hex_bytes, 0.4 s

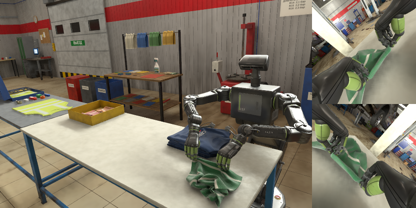R 179 676 1148, -1 98 -18, -32 -18 -93, 0, tips 16 42 122, 17 58 125, 4 54 124, -12 50 122, -28 52 109. L 303 681 1058, -17 99 -4, 85 16 50, 0, tips 16 -44 122, 28 -54 125, 4 -55 125, -12 -49 121, -27 -51 109. Base. Camera 729, -2 29 96, 100 6 0

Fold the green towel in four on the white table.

6EE75B8828327FB801FFF8008008008008008008008008008008008008008008009207DF8B57DC7ED797FFF800800800800800800800800800800800800800800800800800800
